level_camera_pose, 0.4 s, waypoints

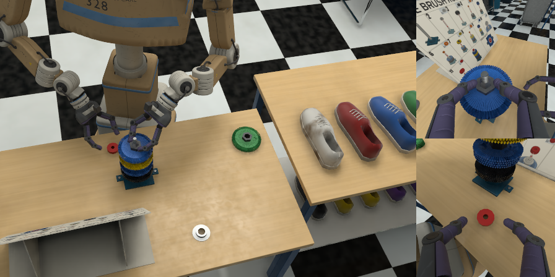R -240 1334 939, 55 72 -42, -61 0 -79, 67, tips 0 -42 146, 0 42 147. L -123 1194 828, -56 59 -58, -71 0 70, 28, tips 0 22 146, 0 -22 146. Base. Camera 1381, 7 81 58, 100 -9 0
R440834485555572458439500421067t500500500i500500500 L469798457444559442429500570028t500500500i500500500 B500500500

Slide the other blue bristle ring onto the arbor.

R440834485555572458439500421068 L471797458444559442429501570035t500505500i500496500 B500501500
